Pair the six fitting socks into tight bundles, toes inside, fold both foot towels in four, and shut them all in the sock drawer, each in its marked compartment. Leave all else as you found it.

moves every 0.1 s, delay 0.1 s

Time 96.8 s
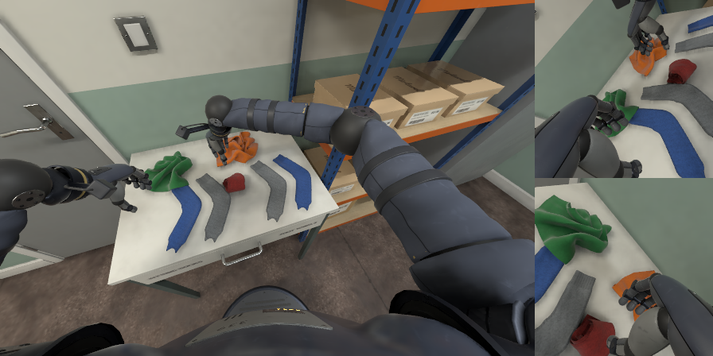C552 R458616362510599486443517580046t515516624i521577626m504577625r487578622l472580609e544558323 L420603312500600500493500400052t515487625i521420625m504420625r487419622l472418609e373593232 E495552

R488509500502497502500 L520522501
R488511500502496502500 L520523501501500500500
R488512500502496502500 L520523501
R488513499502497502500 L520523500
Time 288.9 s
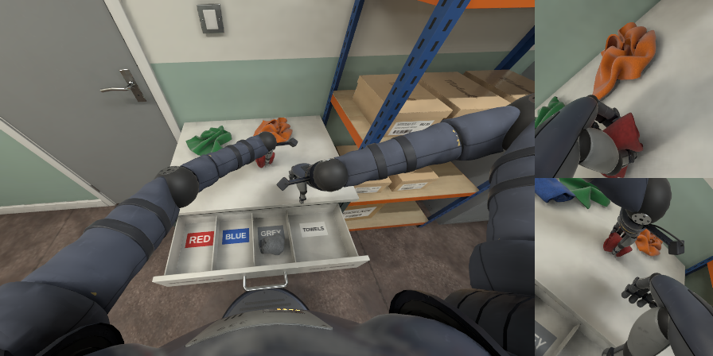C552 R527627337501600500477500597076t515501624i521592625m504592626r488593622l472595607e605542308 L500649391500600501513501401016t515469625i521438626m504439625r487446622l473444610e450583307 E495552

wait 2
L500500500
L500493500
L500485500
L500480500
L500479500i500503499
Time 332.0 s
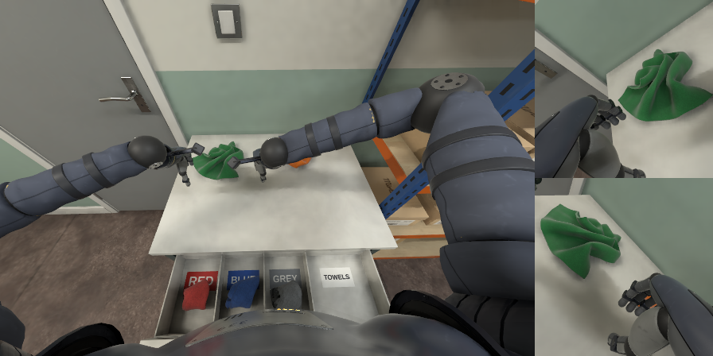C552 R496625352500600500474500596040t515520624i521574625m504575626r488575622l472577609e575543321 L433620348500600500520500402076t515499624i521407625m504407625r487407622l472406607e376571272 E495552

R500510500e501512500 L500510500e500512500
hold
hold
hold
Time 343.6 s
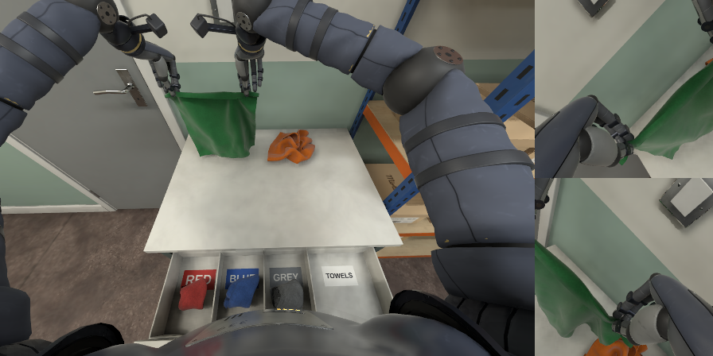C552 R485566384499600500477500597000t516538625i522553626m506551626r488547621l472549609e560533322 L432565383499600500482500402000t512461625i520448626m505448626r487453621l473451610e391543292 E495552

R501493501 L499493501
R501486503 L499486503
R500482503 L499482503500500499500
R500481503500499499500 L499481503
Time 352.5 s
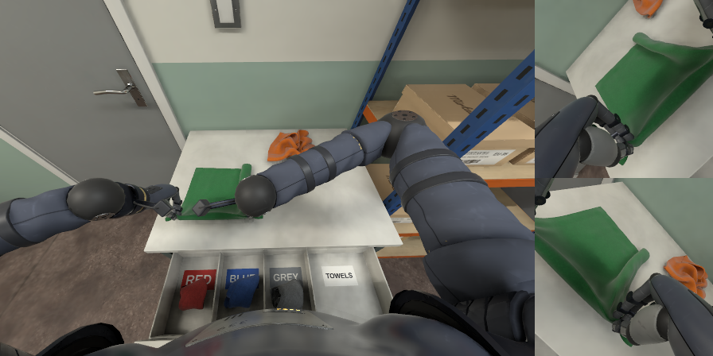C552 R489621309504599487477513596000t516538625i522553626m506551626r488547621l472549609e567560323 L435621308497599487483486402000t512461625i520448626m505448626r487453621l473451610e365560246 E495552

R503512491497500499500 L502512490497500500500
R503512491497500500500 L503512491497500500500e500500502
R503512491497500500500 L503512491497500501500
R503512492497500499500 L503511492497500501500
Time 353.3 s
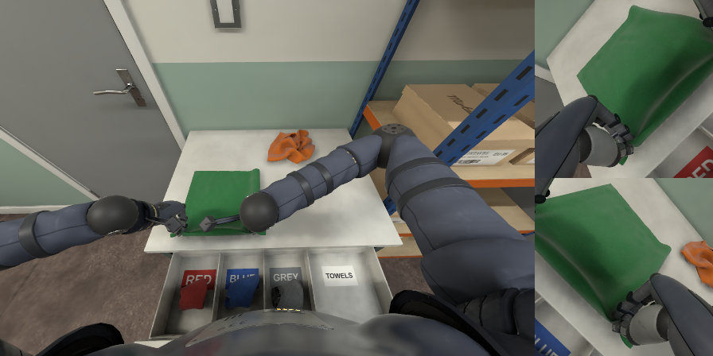C552 R491631302506598479477522595000t516538625i522553626m506551626r488547621l472549609e567567322 L437631300496597478483478404000t512461625i520448626m505448626r487453621l473451610e366563249 E495552

R501501499499500500500
L500500499
hold
L500499500
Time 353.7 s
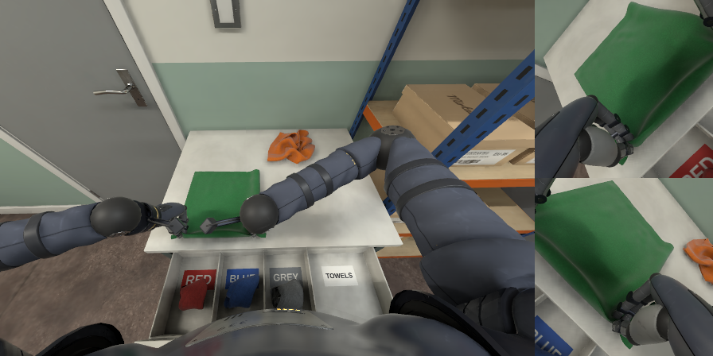C552 R491631302506597478477523595000t516538625i522553626m506551626r488547621l472549609e567567322 L437631300495597478484477404000t512461625i520448626m505448626r487453621l473451610e366563249 E495552

R500495503 L500495503
R500490505 L499490505
R500488507 L499488506
R500488507 L500488507500501499500
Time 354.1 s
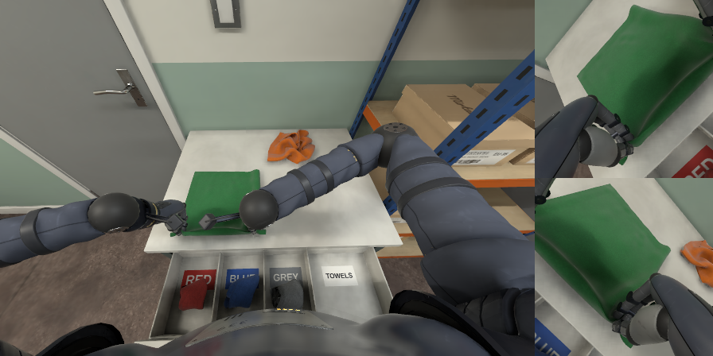C552 R491628304506597478477523595000t516538625i522553626m506551626r488547621l472549609e568565322 L437628302495597478484477404000t512461625i520448626m505448626r487453621l473451610e365562249 E495552

R500488508 L500488508
R500488508 L499487508
R499488508 L499487509
R499488509 L499488510
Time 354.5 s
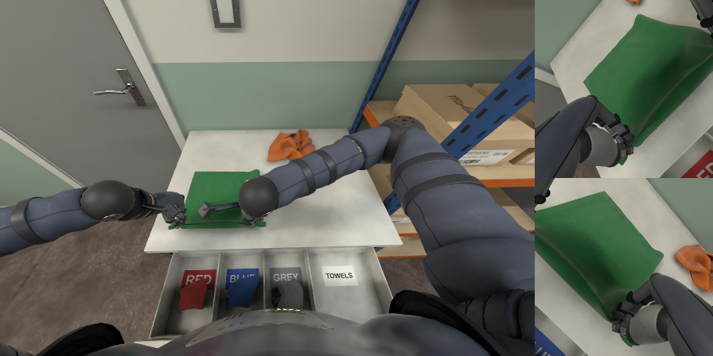C552 R490623307505597478477523595000t516538625i522553626m506551626r488547621l472549609e569561323 L437623305496597478482477404000t512461625i520448626m505448626r487453621l473451610e366561250 E495552

R500488511 L500489510
R500489512 L500489510
R500490512 L499490512
R499490512499500500500 L499490513499500500500
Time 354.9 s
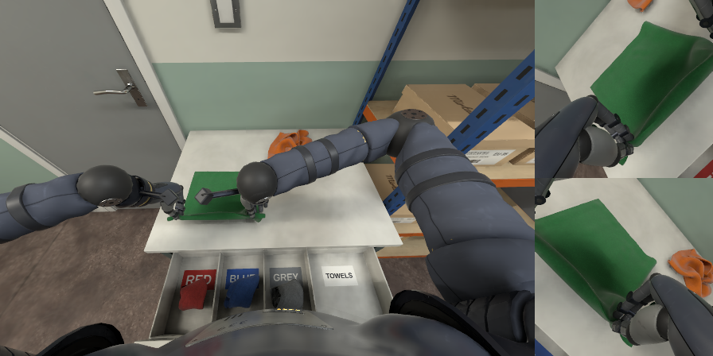C552 R490618312506597478477523595000t516538625i522553626m506551626r488547621l472549609e570558323 L437618310496597478483477404000t512461625i520448626m505448626r487453621l473451610e366560253 E495552

R499490514498500500500 L499490514498499500500
R500490515498501500500 L499490516498499501500
R500490516498501499500 L500490517498499501500
R500490517498501499500 L500490518498499500500e504493514
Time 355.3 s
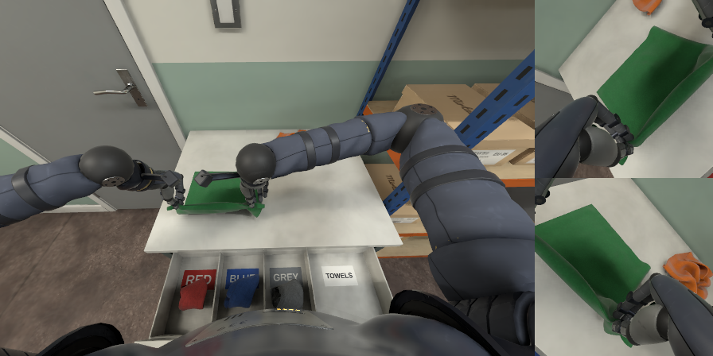C552 R489613319506597475478526594000t516538625i522552626m506551626r488547621l472549609e572555323 L437613318496597474484474405000t512461625i520448626m505448626r487453621l473451610e368559259 E495552

R500491517498501500500 L499491518498499500500e505494514
R500492518498501500500 L499491518498500501500
R500493519498500499500 L500493519498499501500
R499495518498500499500 L499495520498499500500
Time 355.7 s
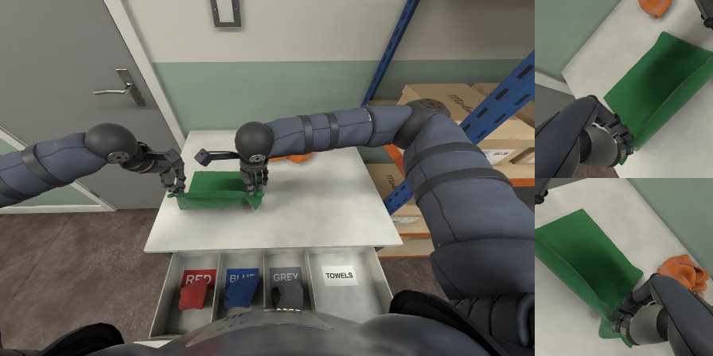C552 R489609326507596472480529594000t516538625i522552626m506551626r488547621l472549609e573553323 L436609325496596471485471405000t512461625i520448626m505448626r487453621l473451610e371557266 E495552

R499497518498501500500 L499497519498499500500
R500499518497501500500 L499499518497499501500
R500501518497501499500 L500501519497499501500
R500502519497501499500 L500502520497499501500
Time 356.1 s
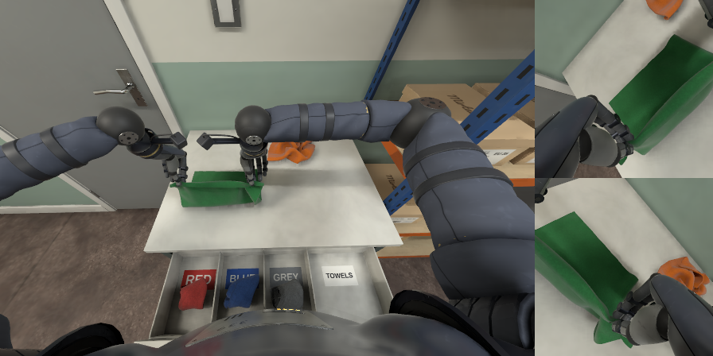C552 R489609334507594468481533592000t516538625i522552626m506551626r488547621l472549609e572553323 L436609333496594467487467407000t512461625i520448626m505448626r487453621l473451610e374557272 E495552

R500504520496501499500 L499504520496500500500
R499505520496501500500 L499505520496499500500
R499506518496501500500 L499506519496499501500
R500506518497501499500 L499507518496499501500i499520490
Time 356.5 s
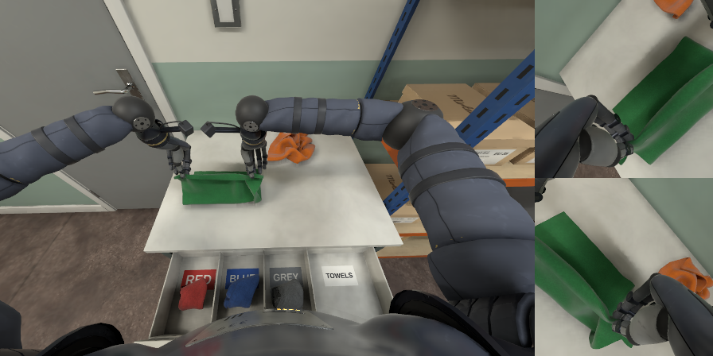C552 R489611343507592462483539590000t516538625i522552626m506551626r488547621l472549609e569554323 L436611342495592461488461409000t512461625i520448626m505448626r487453621l473451610e379558280 E495552

R500507518497501499500 L500507518497499501500
R499508516496501499500 L499507517497499501500
R499508515496501499500 L499507516497499501500e512499514
R500507514497501500500 L499508515497499500500
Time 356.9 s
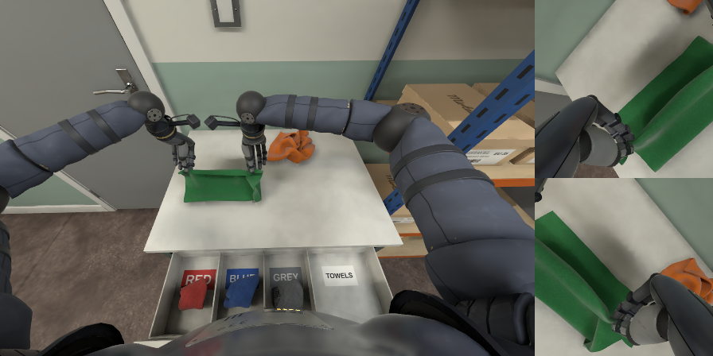C552 R488614350508589456485545588000t516538625i522552626m506551626r488547621l472549609e565556323 L435614349495590456490456411000t513461625i521448626m505448626r487453621l473451610e384559286 E495552

R500508512497501500500 L500508514497500500500
R500509511497501500500 L500509512497499501500
R500511511497501499500 L499510511497499501500
R500511510497501499500 L499511511497499500500
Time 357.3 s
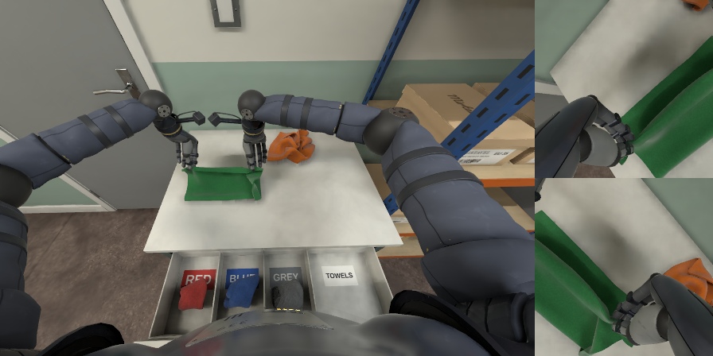C552 R488618355508587452486549586000t516538625i522552626m506551626r488547621l472549609e562559324 L435618355495587451491451413000t513461625i521448626m505448626r487453621l473451610e389560291 E495552

R500512509497501500500 L500512510497499500500
R500512509497501500500 L500512509497499501500
R500512508 L500512508497499501500
R500512507498501499500 L499513508497499500500
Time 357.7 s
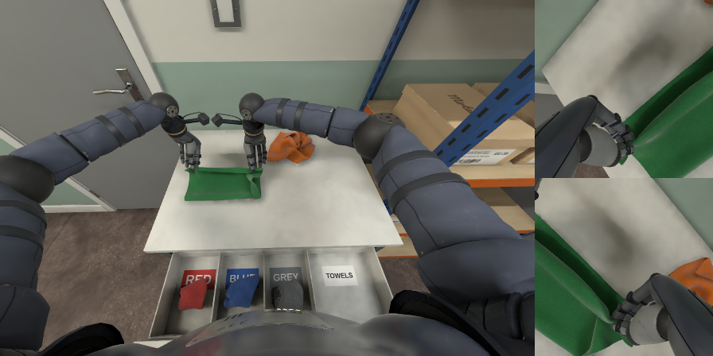C552 R488623359508585448488553584000t516538625i522552626m506551626r488547621l472549609e558562323 L435623359496585447493447416000t513461625i521448626m505448626r487453621l473451610e394563295 E495552

R499512506497501499500 L499513507498500500500
R499512505 L500511506498500500500
R500507503499500500500 L500506503
R501502501
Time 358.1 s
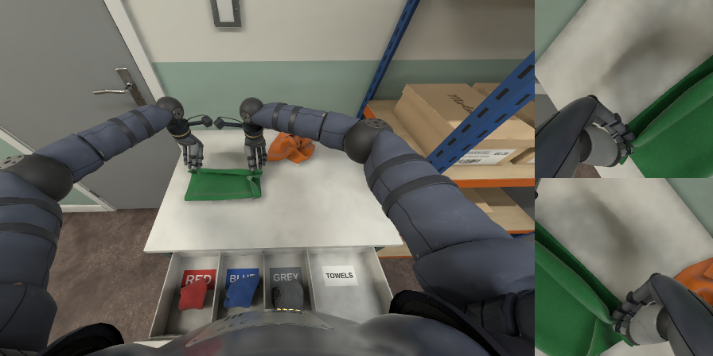C552 R488628361508583445489556582000t516538625i522552626m506551626r488547621l472549609e554564323 L435628361496583444493444418000t513461625i521448626m505448626r487453621l473451610e398565297 E495552

hold
hold
hold
hold
R502492501502501500500 L501493500502500500500
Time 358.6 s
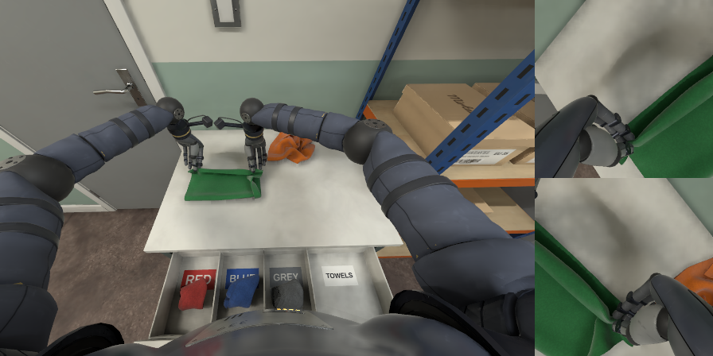C552 R488628361508583445489556582000t516538625i522552626m506551626r488547621l472549609e554564323 L435628361496583444493444417000t513461625i521448626m505448626r487453621l473451610e398565297 E495552

R503484501504501501500 L503485500504500500500
R503479501505501501500 L504480499505501500500
R503479501505501501500 L504479499506501500500
R503479502506501500500 L503478501506501499500e491488494
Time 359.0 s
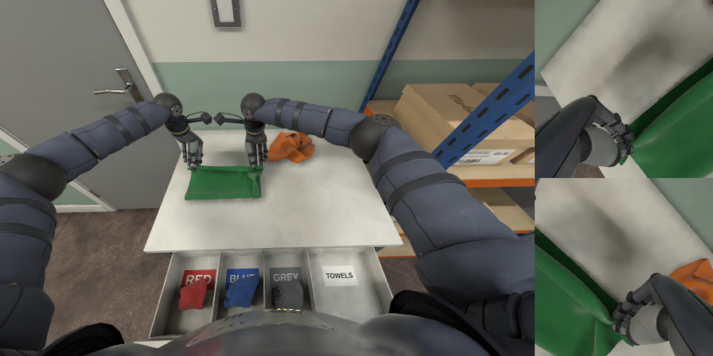C552 R489621362506586450489551586000t516538625i522552626m506551627r488547621l472549609e559559324 L436621361495586450493449414000t513461625i521448626m505448626r487453621l473451610e395562295 E495552

R503479503506501500500 L503478501506501499500
R503477503506501501500 L504477501506501499500
R503476503506501501500 L503477501506501499500
R503476505506501501500 L502476502506501500500
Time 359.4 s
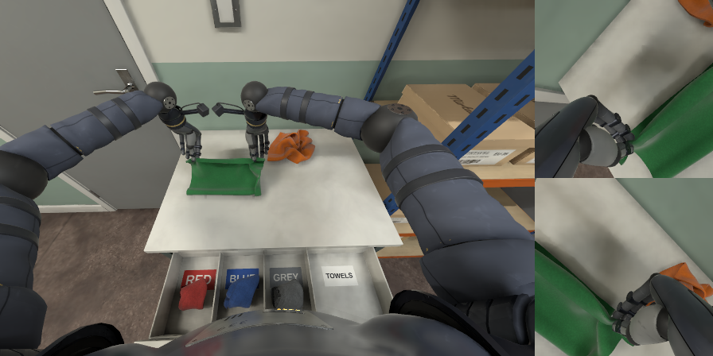C552 R490612363505591458490542590000t516538625i522552626m506551627r488547621l472549609e563554324 L437612362496591458491458410000t513461625i521448626m505448626r487453621l473451610e392558293 E495552

R502476505506501501500 L502476503506501500500
R502475506506501500500 L501475505506501499500
R502475507506501500500 L501475506506501499500
R501475509507501501500 L501475508506501499500
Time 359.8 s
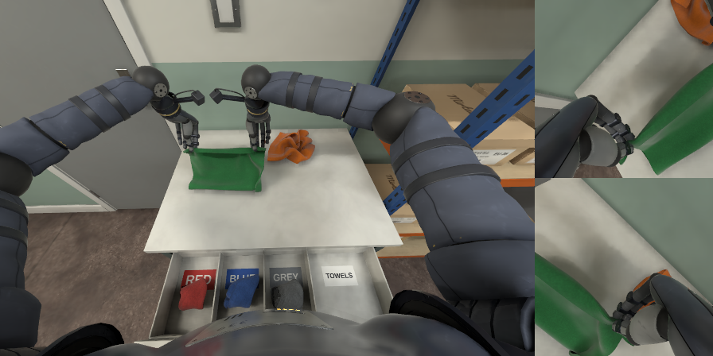C552 R491600367503595468492532594000t516538625i522552626m506551627r488547621l472549609e565548323 L438600365496595468489468406000t513461625i521448626m505448626r487453621l473451610e390554292 E495552

R501474510507501501500 L501474510507501499500
R502474510506501500500e501493499 L502474511507501499500e501488501
R502475511506501500500e500490499 L502475511506501499500e502488501
R502476512506501500500 L502475512506501499500e503489502
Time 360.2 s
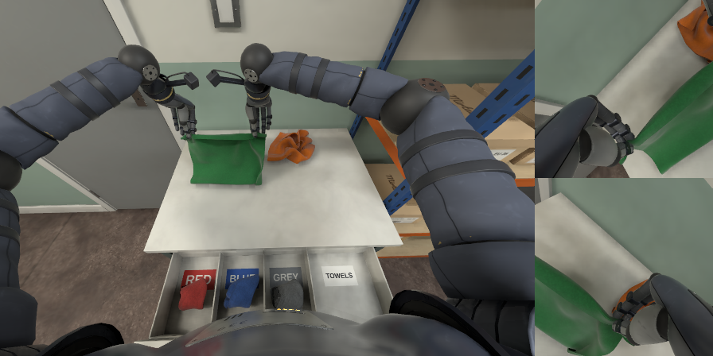C552 R491590371502597476493524597000t515538625i522552626m506551627r488547621l472549609e565543323 L439590369497597477487477404000t513461625i521448626m505448626r487453621l473451610e391550292 E495552

R502475512506501501500 L502476513506501499500
R502476511506501501500 L502476513506501499500
R502477512506501500500 L502476512506501499500
R502478512505501500500 L501478512505500500500
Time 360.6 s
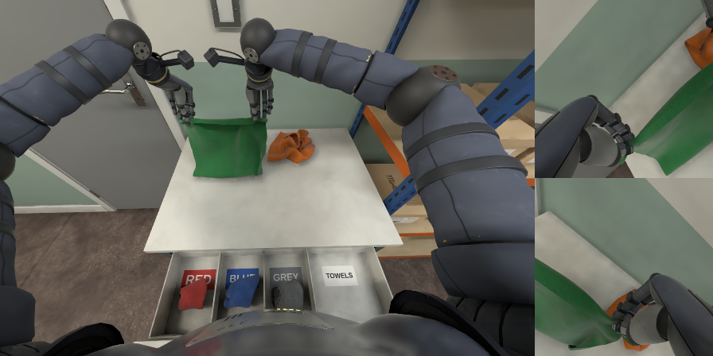C552 R492578377501599486494514599000t515538625i522552626m506552627r488547621l472549609e565538322 L439578376498599487486486402000t513461625i521448626m505448626r487453621l473451610e392546294 E495552

R502478512505501500500 L501479512504501500500
R502479513504501500500 L502479512504501499500
R502480513504501500500 L502480512504501499500
R501481512504501500500m499486492 L501481513504501500500
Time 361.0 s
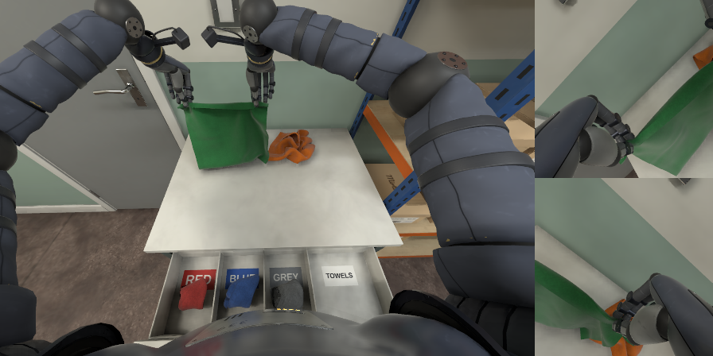C552 R493570382501600492496508600000t515538625i522552626m506552627r488547621l472549609e563534322 L440570381499600492485492402000t513461625i521448626m505448626r487453621l473451610e396543296 E495552

R501482512504501501500 L501481513504501500500
R502483512504501501500 L502483512504501499500
R502484512503501500500t505539479 L501484511503501499500
R501485511503500500500 L501485511503500500500
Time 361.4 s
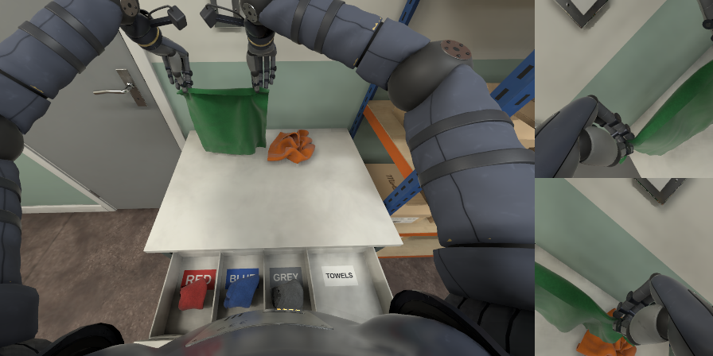C552 R493562388500600497497503600000t515539625i522553626m504551627r488547621l472549609e560530321 L441563386500600497483497402000t513461625i521448626m505448626r487453621l473451610e400540298 E495552

R501486510503500500500 L501486510503500500500
R501491506 L501492506
hold
hold
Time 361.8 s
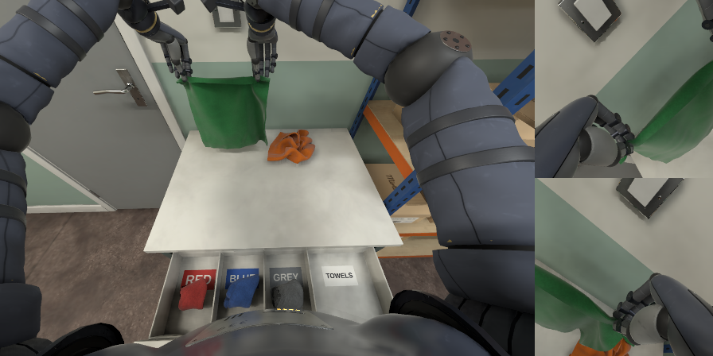C552 R494558392500600500497500600000t515539625i522553626m504551627r488547621l472549609e558529320 L441558390500600500483500402000t513461625i521448626m505448626r487453621l473451610e402538300 E495552

hold
hold
hold
hold
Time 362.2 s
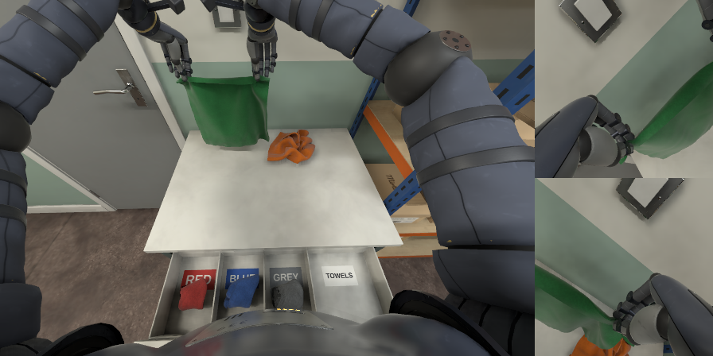C552 R494558392500600500497500600000t515539625i522553626m504551627r488547621l472549609e558529320 L441558390500600500483500401000t513461625i521448626m505448626r487453621l473451610e402538300 E495552

hold
hold
hold
R500505500 L499504500
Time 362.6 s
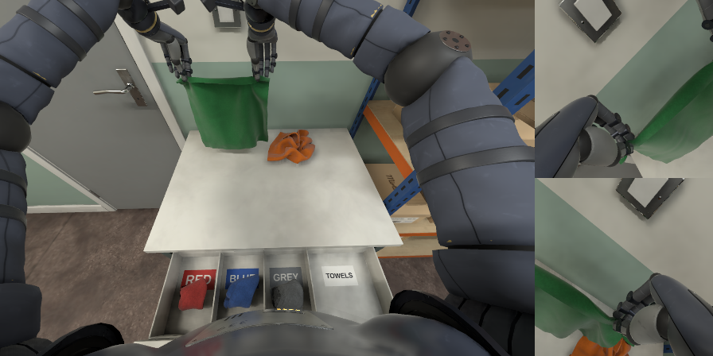C552 R494558392500600500497500600000t515539625i522553626m504551627r488547621l472549609e558529320 L441558390500600500483500401000t513461625i521448626m505448626r487453621l473451610e402538300 E495552

R499510499 L498509499
R498513499500499500500 L497512499
R498512498 L497513499e494504497
R498512498 L497512498500501500500
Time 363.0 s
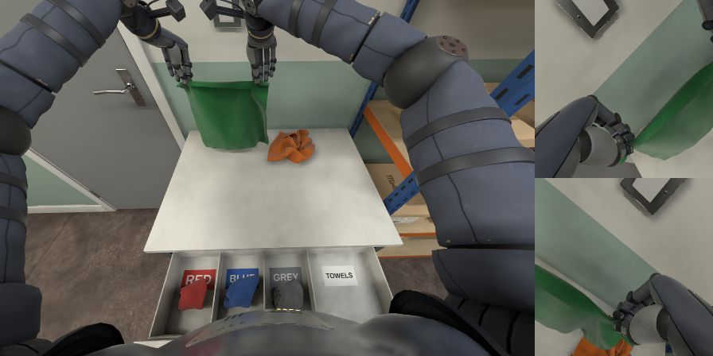C552 R493562391500600500496500600000t515539625i522553626m504551627r488547621l472549609e559531321 L440562390500600500483500401000t513461625i521448626m505448626r487453621l473451610e400540299 E495552

R498512497 L497511496
R498511496500499500500 L496511496
R497510496 L496511496500500499500
R496510496 L496510495
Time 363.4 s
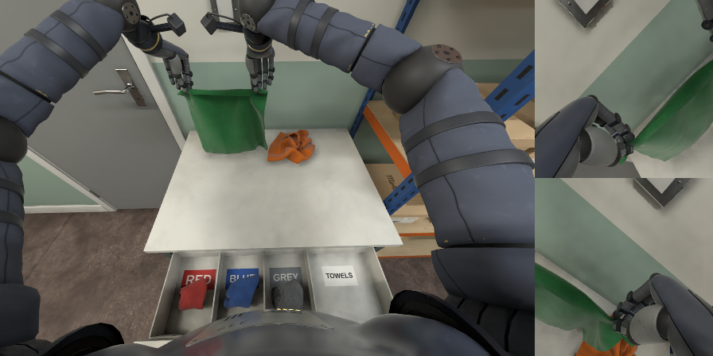C552 R492567390500600500496500600000t515539625i522553626m504551627r488547621l472549609e560534322 L439568388500600500482500402000t513461625i521448626m505448626r487453621l473451610e397543297 E495552

R496510494 L495509494
R495509492499500500500 L494509492
R495509491 L494509491499500500500
R494509489 L494508489
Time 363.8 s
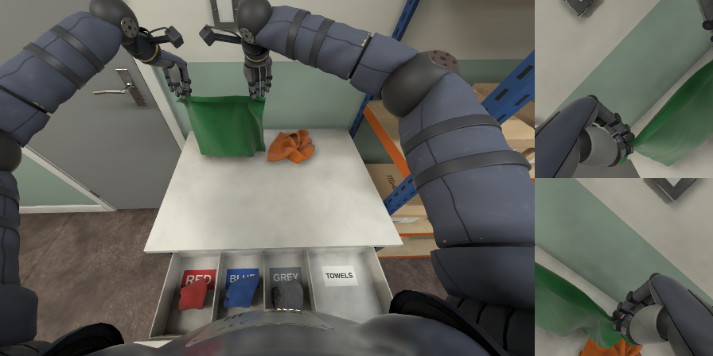C552 R490572387500600499496501600000t515539625i522553626m504551627r488547621l472549609e560535322 L436572386500600500482500402000t513461625i521448626m505448626r487453621l473451610e393546294 E495552

R494508488 L493508488
R493508486499500500500 L493508487499500501500
R493508486 L493508486
R495509486 L494509486
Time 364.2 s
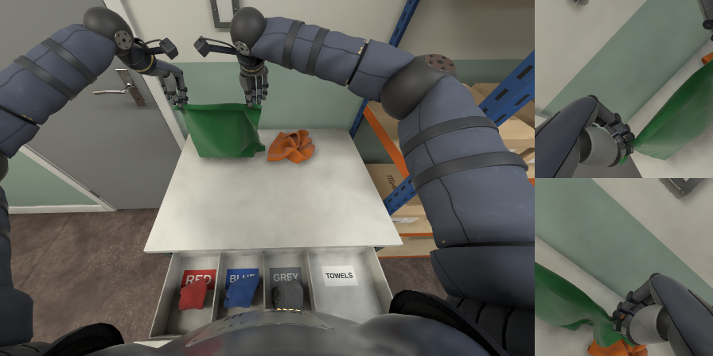C552 R487576382500600499496501600000t515539625i522553626m504551627r488547621l472549609e561536322 L434575380500600499482499402000t513461625i521448626m505448626r487453621l473451610e388548290 E495552

R496509486499500500500 L495509486
R496509486 L496509486499501500500
R496509486 L496509486e490501489
R497509486499500500500 L497509486499500500500
